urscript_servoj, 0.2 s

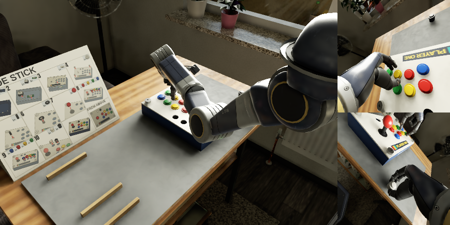R joints 28 -25 -3 116 25 -67 -49, 302 -224 31, 0 0 -100, 95 31 0, 19, tips 15 29 125, 24 64 126, 6 63 126, -10 40 66, -21 39 59. L joints -16 47 -7 45 32 -66 -47, 567 -64 85, 0 0 -100, -45 90 0, 34, tips 15 -22 124, 24 -72 126, 7 -71 125, -10 -42 60, -22 -40 54. Torso joints 684. Base. Camera -35 630 715, 53 -58 -62, -73 -68 2
servoj([0.4809, -0.4291, -0.0440, 2.0296, 0.4409, -1.1612, -0.8495]) # right
rq_move(204) # right
set_thumb([0.015, 0.029, 0.125]) # right
set_index([0.024, 0.064, 0.126]) # right
set_middle([0.006, 0.063, 0.126]) # right
set_ring([-0.010, 0.040, 0.066]) # right
set_little([-0.021, 0.039, 0.059]) # right
servoj([-0.2826, 0.8188, -0.1274, 0.7914, 0.5577, -1.1563, -0.8210]) # left
rq_move(164) # left
set_thumb([0.015, -0.022, 0.124]) # left
set_index([0.024, -0.072, 0.126]) # left
set_middle([0.007, -0.071, 0.125]) # left
set_ring([-0.010, -0.042, 0.060]) # left
set_little([-0.022, -0.040, 0.054]) # left
set_torso([0.684])
set_base([0.000, 0.000, 0.0000])

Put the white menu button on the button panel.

rq_move(246) # right
set_thumb([0.016, 0.035, 0.123]) # right
set_index([0.023, 0.057, 0.125]) # right
set_middle([0.006, 0.060, 0.124]) # right
set_ring([-0.010, 0.040, 0.064]) # right
set_little([-0.020, 0.039, 0.059]) # right
servoj([-0.2812, 0.8211, -0.1286, 0.8045, 0.5545, -1.1704, -0.8116]) # left
rq_move(187) # left
set_thumb([0.015, -0.028, 0.124]) # left
set_index([0.023, -0.068, 0.125]) # left
set_middle([0.006, -0.068, 0.125]) # left
set_ring([-0.010, -0.041, 0.066]) # left
set_little([-0.021, -0.039, 0.060]) # left
set_base([0.000, 0.000, -0.0001])
